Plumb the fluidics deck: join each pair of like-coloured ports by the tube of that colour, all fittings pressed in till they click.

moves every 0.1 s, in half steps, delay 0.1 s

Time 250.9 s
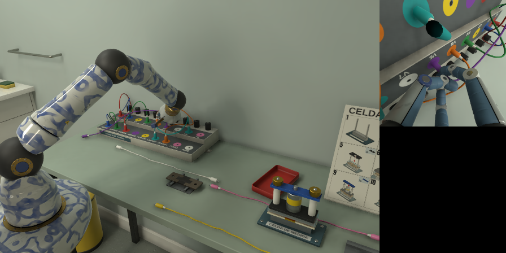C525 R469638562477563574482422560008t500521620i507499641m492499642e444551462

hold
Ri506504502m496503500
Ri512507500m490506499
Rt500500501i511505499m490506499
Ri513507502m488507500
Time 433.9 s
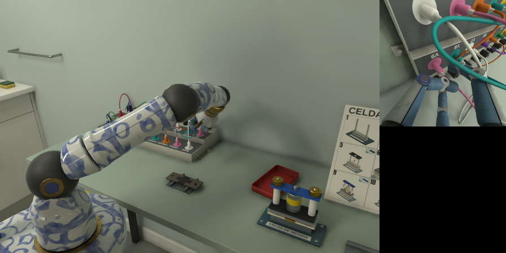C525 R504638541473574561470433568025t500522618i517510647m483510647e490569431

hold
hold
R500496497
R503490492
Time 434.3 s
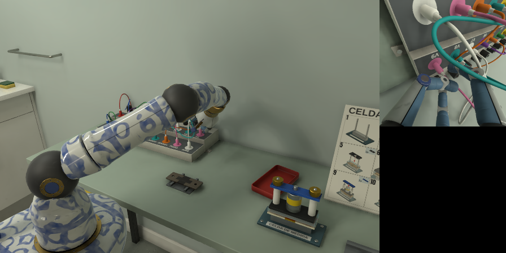C525 R504638541473574561470433568024t500522619i517510646m483510647e490569431

R508478483
R512464471
R516450459
R518436451
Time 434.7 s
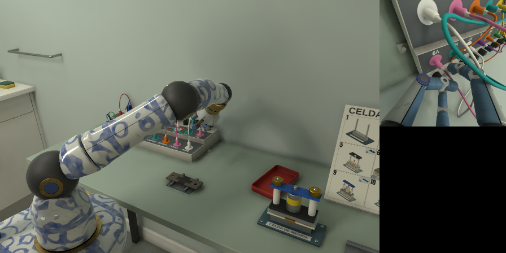C525 R506632536473575561470433568024t500521619i517510646m483510647e490564426

R512430439
R506428426
R492432418
R480438414
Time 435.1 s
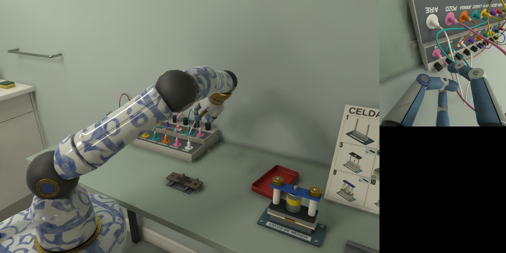C525 R508617522474575561470433568024t500521619i517510646m483510647e488552411

R473444414
R472450421e470458424
R478464440
R486478462
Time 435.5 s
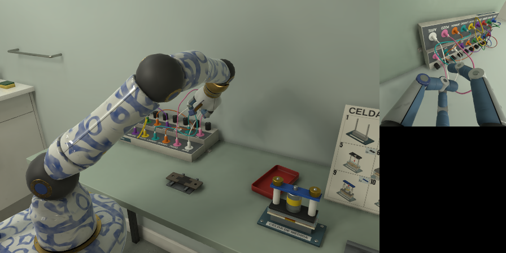C525 R503606504474575561470434568024t500521620i517510646m483510647e481542395

R493488482
R496496495
hold
hold
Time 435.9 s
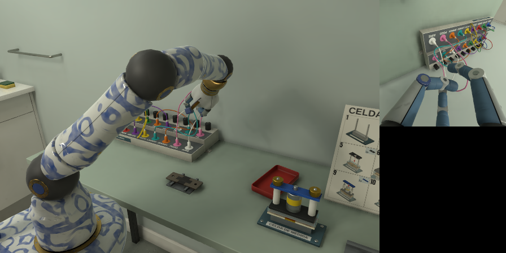C525 R501604501473575561469434568024t500521619i517510646m483510647e480541393

hold
hold
hold
hold
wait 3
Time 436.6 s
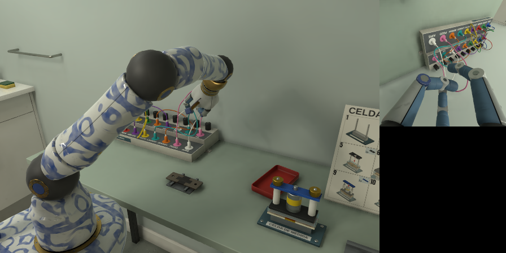C525 R501604501473575561469434568024t500521619i517510646m483510647e480541393

hold
hold
hold
hold
hold
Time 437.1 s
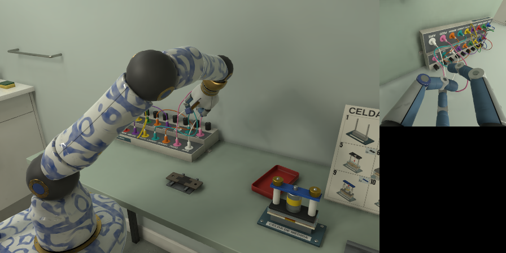C525 R501604501473575561469434568024t500521619i517510646m483510647e480541393

done
